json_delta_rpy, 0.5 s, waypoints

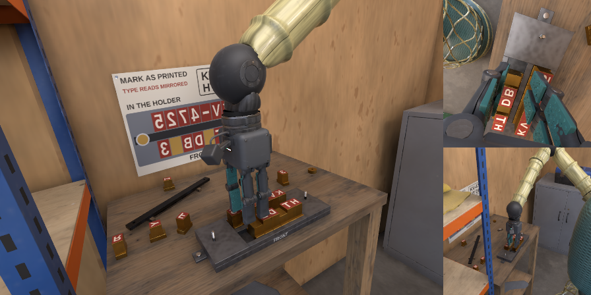R 518 75 82, 0 0 -100, 100 5 0, 33. Base. Camera 210 240 316, 88 -36 -32, -41 -91 -11

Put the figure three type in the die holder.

{"arm": {"position": {"x": 128.5, "y": -155.6, "z": 0.5}, "rotation": {"roll": 0.3, "pitch": 0.1, "yaw": -5.6}}, "base": {"forward": 0.1, "left": 0.0, "turn_left": 0.0}}
